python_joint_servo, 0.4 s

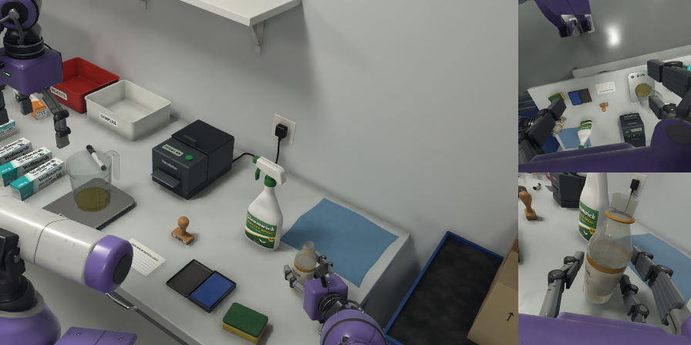R joints 105 79 -108 85 42 30 -132, 745 -196 65, 59 75 -31, 79 -62 0, 70. L joints 39 141 30 99 -30 110 -138, 344 229 476, 0 0 -100, 0 100 0, 128. Torso joints 418. Camera -159 -561 1071, 69 41 -60, 57 -81 11
right.servo_j([1.834, 1.371, -1.880, 1.484, 0.727, 0.516, -2.305])
right.gripper.move(0.070)
left.servo_j([0.682, 2.468, 0.531, 1.727, -0.518, 1.925, -2.410])
left.gripper.move(0.128)
torso.move(0.418)

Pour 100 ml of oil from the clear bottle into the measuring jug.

right.servo_j([1.834, 1.378, -1.881, 1.488, 0.724, 0.519, -2.303])
right.gripper.move(0.088)
